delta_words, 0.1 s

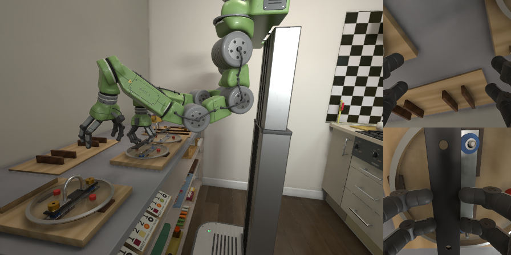R -232 278 851, 0 100 0, 98 0 -21, 24, tips 18 -21 130, 18 19 131, -18 20 130, -18 -20 131. L -320 194 642, -28 94 20, -57 0 -82, 96, tips 18 56 146, 18 -56 146, -18 -55 147, -18 56 147. Base. Camera 344, 1 22 98, 100 -3 0

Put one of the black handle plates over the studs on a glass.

R right 15 down 4 near 3 tipleft 2 close 15t500506497i500490495m500490495r500512495 L right 0 open 1t500500500i500500500m500500500r500500500
